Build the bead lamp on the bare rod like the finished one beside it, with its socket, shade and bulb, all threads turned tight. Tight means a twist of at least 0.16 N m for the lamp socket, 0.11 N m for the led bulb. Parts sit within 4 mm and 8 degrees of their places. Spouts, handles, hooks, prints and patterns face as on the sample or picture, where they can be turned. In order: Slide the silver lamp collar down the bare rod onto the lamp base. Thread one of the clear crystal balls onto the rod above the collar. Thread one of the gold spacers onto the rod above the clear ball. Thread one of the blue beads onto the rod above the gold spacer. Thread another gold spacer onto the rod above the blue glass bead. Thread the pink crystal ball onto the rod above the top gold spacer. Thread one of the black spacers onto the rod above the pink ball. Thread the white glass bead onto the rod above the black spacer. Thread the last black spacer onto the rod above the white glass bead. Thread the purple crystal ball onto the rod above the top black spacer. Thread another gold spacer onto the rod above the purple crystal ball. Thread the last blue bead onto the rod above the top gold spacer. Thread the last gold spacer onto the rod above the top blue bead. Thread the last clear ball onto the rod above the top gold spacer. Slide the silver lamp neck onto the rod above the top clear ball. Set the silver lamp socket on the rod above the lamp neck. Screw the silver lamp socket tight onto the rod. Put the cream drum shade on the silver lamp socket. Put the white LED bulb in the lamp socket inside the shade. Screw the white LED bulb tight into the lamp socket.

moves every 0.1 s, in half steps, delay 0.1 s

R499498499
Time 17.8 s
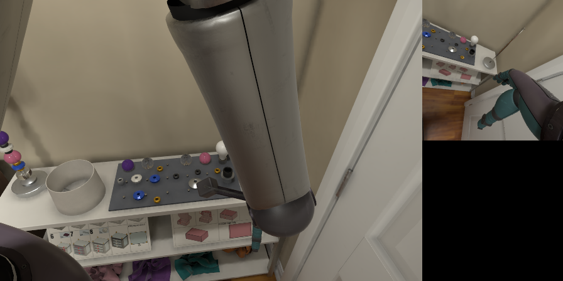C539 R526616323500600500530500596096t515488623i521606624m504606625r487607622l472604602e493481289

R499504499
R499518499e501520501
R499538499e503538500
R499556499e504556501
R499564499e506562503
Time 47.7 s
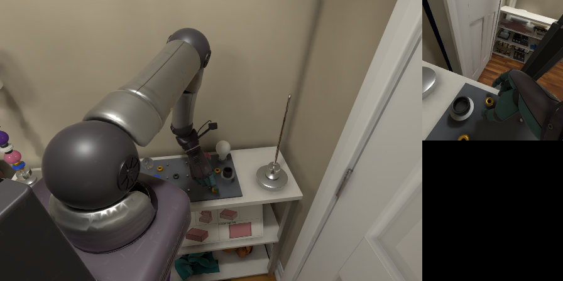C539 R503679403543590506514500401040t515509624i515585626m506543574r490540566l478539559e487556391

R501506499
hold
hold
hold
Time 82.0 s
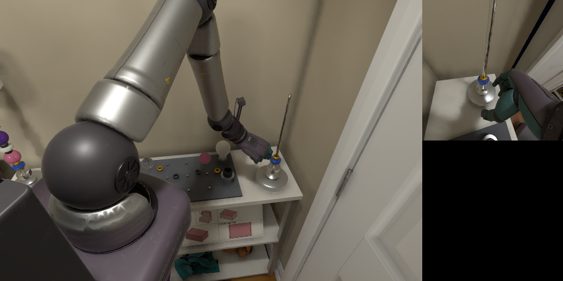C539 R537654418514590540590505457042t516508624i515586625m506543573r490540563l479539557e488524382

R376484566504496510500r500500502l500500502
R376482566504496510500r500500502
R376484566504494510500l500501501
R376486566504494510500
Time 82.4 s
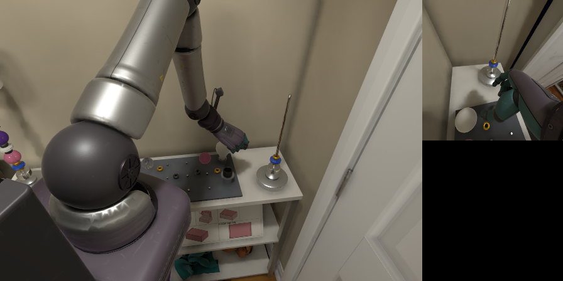C539 R517651429508590543591511459042t516507624i515586625m506543574r490540566l478539559e481521383

R376490566504494510500
R387514560504496510500e458524520
R404552549
R434588533503498506500
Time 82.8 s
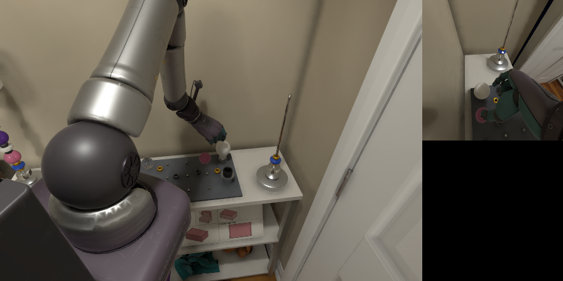C539 R500651438503590544591516462042t516507624i515586625m506543574r490540566l478539559e477522384

R462610519
R485606507
R496586499
R500558497
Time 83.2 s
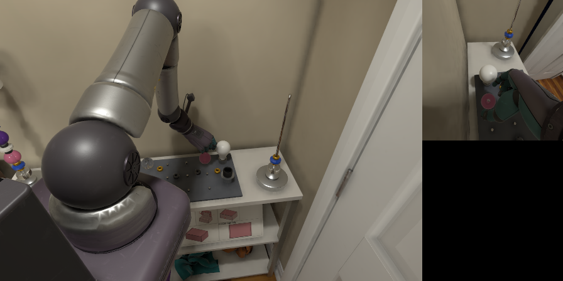C539 R493669442501589545591518462042t516507624i515586625m506543574r490540566l478539559e472539392

hold
hold
hold
hold
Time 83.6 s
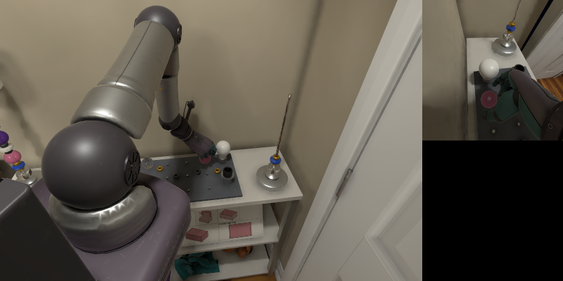C539 R493673442501589545591518463042t516507624i515586625m506543574r490540566l478539559e472542392

hold
hold
R503498497
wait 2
R504514499t499502500i500497500
R504530499t500507500i501492500m500500499r500501498l501500499
R504548499t500502500i500497500m500500501r500500499l501500500
R504556499i500501500m500500501
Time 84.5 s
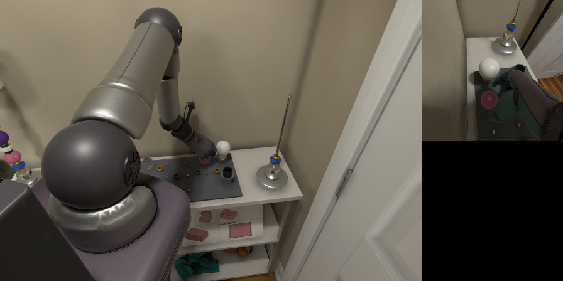C539 R494676442501589545591518463036t515511624i515581625m506543573r490540565l479539559e472546393

R503550497r500500501l500500501
R500540497
R500522497
hold
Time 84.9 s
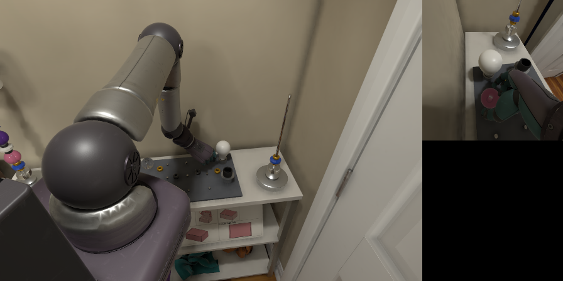C539 R494684442501589545591518463038t515510624i515583625m506543574r490540566l479539560e471553394

R501502499500500500500
hold
hold
hold
R501498499500498500500t500505500i500495500
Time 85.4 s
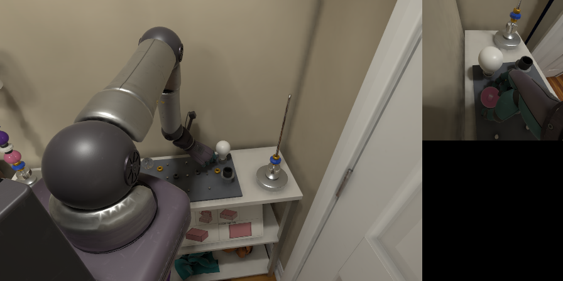C539 R494685442501589545591517463038t515510624i515583625m506543574r490540566l479539560e471553394

hold
Rt500505500i500495500
R500498497500498500500t500504500i500495500
Rt500503500i500495500
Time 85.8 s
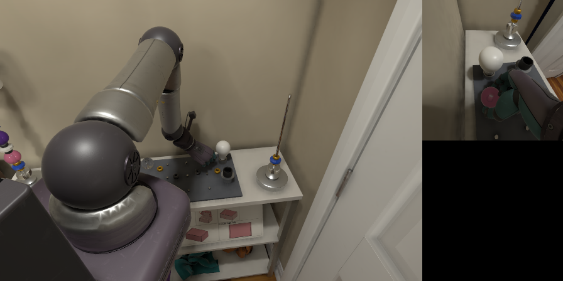C539 R494685442501589545591517463030t515515624i515577625m506543574r490540566l479539560e471553394

Rt500504500i500495500
Rt500502500i500497500
R501494499t501508499i501492499m500500498r500500498l500500498
R501474499t501513498i502487498m500500497r500500497
R501448499t501514497i502486497m500500497r500500497l501500497
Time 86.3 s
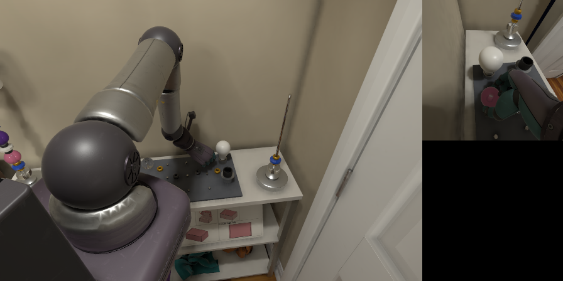C539 R494685442501589545592517464027t515517624i515575626m506543573r490540565l479539559e471553394

R501412499t501515498i501484497m500500497r500500497e503424489
R504384496500502500500m500500497r500500497l501501498e507398479
R508364494t501515498m500500497r500500497l501500498e512384470
R518358490m500500497r500500497l500500498e521378459
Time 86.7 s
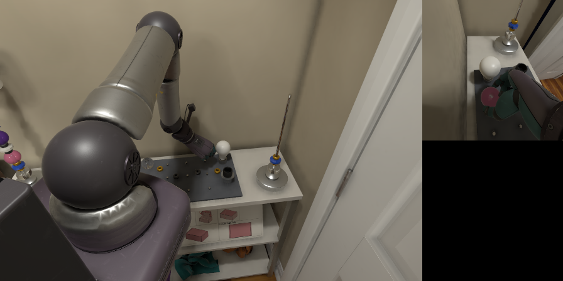C539 R494674442501589545592517464026t515517624i515574625m506543570r490540562l479540556e472543392

R534360486500502500500e531382452
R551364480500504500500m501500497r500501497l500500498e538388445
R566370475e540396439
R576374471500504500500m500500497r500501498l500501498
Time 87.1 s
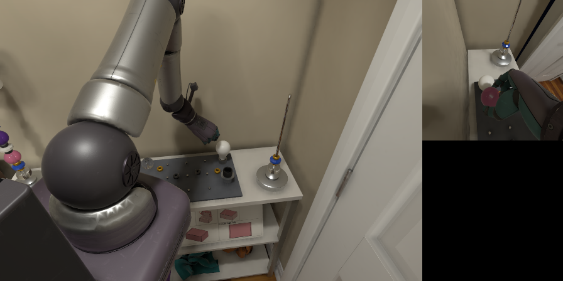C539 R499649440502589545591517462026t515518624i515574625m507543566r490541558l479540553e477519383

R580378470500504500500
R580378470500504500500
R580378470500504500500m500501499r499501499l500501499
R580378470500504500500
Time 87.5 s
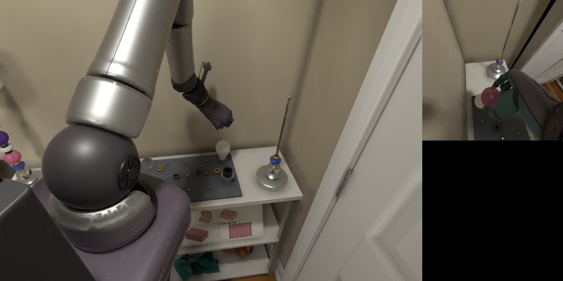C539 R511630435503589545590517460026t515518624i515574625m506543563r490541557l478541552e484505371

R580378470500504500500
R580378470500504500500
R580378470500504500500
R582378468500504500500
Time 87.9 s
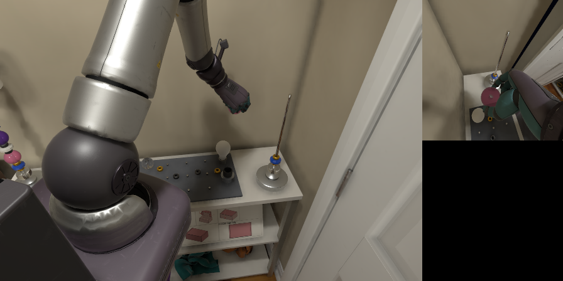C539 R523613432503589545589517459027t515518624i515574625m506544563r490542556l478541551e487496361

R579378468
R582380468500504500500
R590390465
R600408461500504500500
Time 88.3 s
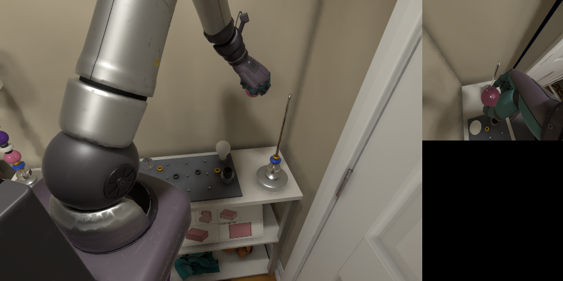C539 R535594427504589545588517457027t515518624i515574625m506544563r490542556l478541551e490488347

R609444458
R609478458
R593506465
R570518474
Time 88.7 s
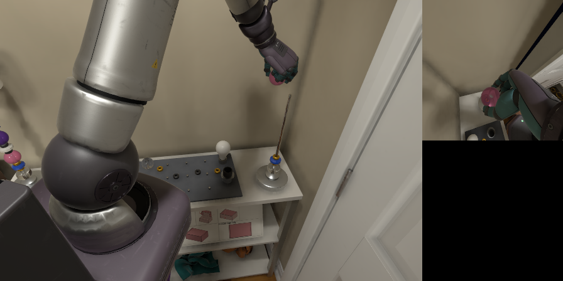C539 R552583421505589544588518455027t515518624i515574625m506544563r490542556l478541551e493486340

R539514483
R518506490
hold
hold
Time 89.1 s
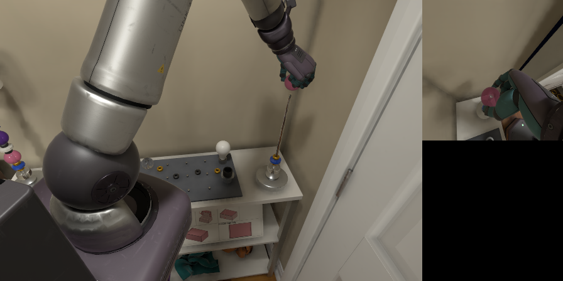C539 R561585418505589545588518455027t515518624i515574625m506544563r490542556l478541551e497488339

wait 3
R497498497
hold
hold
R497512497e496504513
R496526499
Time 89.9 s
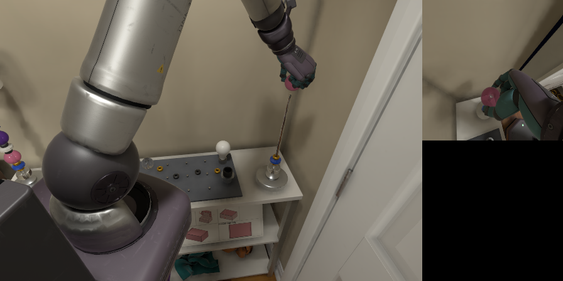C539 R561585418505589545588517455027t515518624i515574625m506544563r490542556l478541551e497488339

R496536499
R496542499
R497556497
R496576496
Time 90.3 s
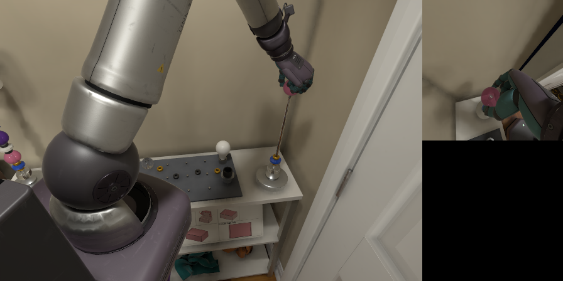C539 R561591418505589544588517455027t515518624i515574625m506544563r490542556l478541551e498490343

R497600497
R496618496
R496630496
R496634496
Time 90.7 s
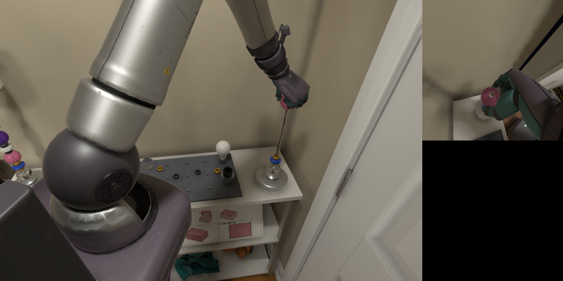C539 R560607418505589544588517455027t515518625i515575625m506544563r490542556l478541551e501497351

R496636496
R497636494e508582583
R497636494
R497634497
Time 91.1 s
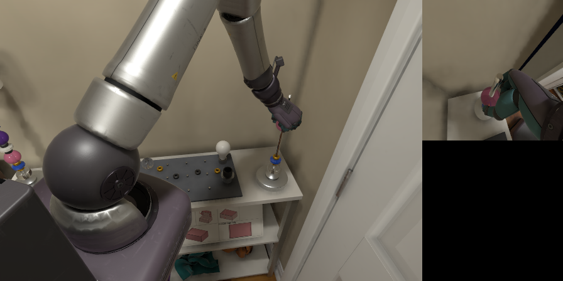C539 R560629418505589545588518455027t516518625i515575625m506544563r490542556l478541551e503509364

R497622497
R499606499
R500580497
R499556499
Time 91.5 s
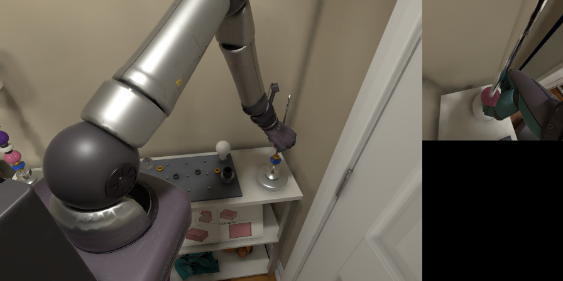C539 R560646418505589544588517455027t516518625i515575626m506544563r490542556l478541551e504519372

R500532497
hold
hold
hold
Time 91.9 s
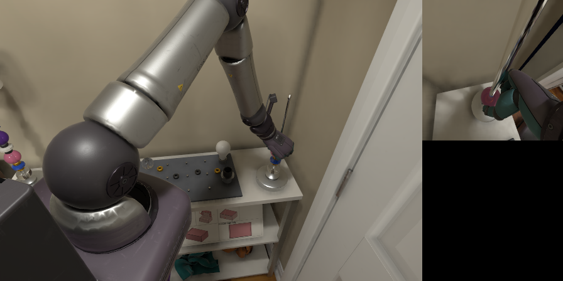C539 R560654418505589544588517455027t516518625i515575625m506544563r490542556l478541551e504526375

R499500499t500511498i501488498r500501500
R499498496500498500500t500504500i500496500
R490494479t500499500i500501500r500499500
R477490458500500500500t500497500i500503500r500499500
R447490442499506499500t499495500i500505500e451474513
